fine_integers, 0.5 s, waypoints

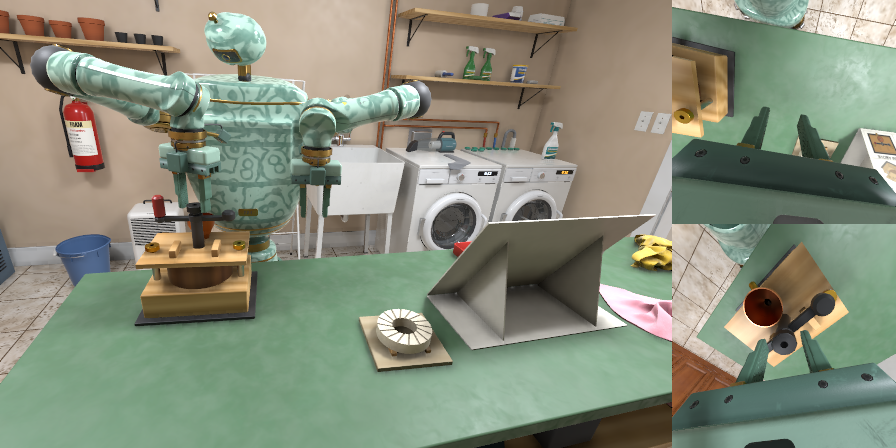R 475 -84 234, 1 -1 -100, 48 88 -1, 46. L 433 174 199, 0 0 -100, 0 100 0, 40. Base. Camera 1196 81 493, -90 18 -39, 17 98 6
47503,-8369,23352,7819,30353,-112,4567,43254,17401,19892,-4,31395,-71,4008,0,0,0

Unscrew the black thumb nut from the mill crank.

47513,-8429,23291,22638,21685,-53,4567,43255,17382,19884,-3,31394,-63,4008,8,1,2
